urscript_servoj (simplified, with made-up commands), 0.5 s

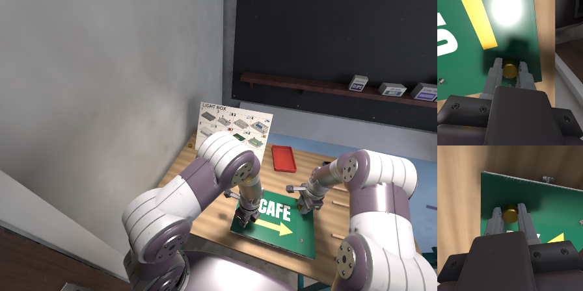R joints 3 33 27 90 -1 29 67, 466 -208 77, 0 0 -100, -93 -36 0, 26. L joints -32 17 41 103 1 19 -85, 334 15 77, 0 -1 -100, -90 43 0, 26. Torso joints 736. Base. Camera 20 25 796, 68 23 -70, 32 -95 0
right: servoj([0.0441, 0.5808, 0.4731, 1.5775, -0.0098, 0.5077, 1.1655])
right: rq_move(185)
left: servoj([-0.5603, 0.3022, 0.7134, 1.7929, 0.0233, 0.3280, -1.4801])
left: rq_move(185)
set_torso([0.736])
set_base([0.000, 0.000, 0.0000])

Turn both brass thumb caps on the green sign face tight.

right: servoj([0.0440, 0.5806, 0.4733, 1.5781, -0.0105, 0.5085, 1.1736])
right: rq_move(214)
left: servoj([-0.5630, 0.3030, 0.7118, 1.7922, -0.0036, 0.3299, -1.6527])
left: rq_move(214)
set_base([0.000, 0.000, -0.0005])
